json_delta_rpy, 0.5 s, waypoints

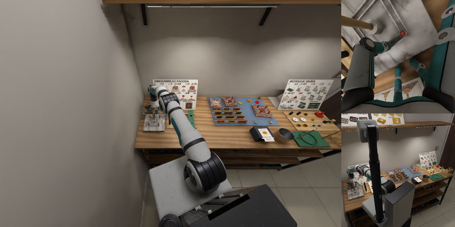R 700 66 893, -32 12 -94, 88 -33 -34, 58, tips 0 -37 146, 112 -36 130, 22 30 146, -22 30 147, -110 -36 132. Base. Camera 16 161 1761, 58 -22 -79, -35 -94 0

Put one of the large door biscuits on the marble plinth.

{"arm": {"position": {"x": -3.4, "y": 1.9, "z": -1.7}, "rotation": {"roll": 0.0, "pitch": -0.1, "yaw": 0.0}, "thumb": {"thumb_x": 0.0, "thumb_y": -0.1, "thumb_z": 0.0}, "index": {"index_x": 2.1, "index_y": -0.7, "index_z": -2.2}, "middle": {"middle_x": 0.1, "middle_y": 0.3, "middle_z": 0.1}, "ring": {"ring_x": -0.6, "ring_y": 0.0, "ring_z": -0.2}, "little": {"little_x": -3.6, "little_y": -1.1, "little_z": -3.7}}}
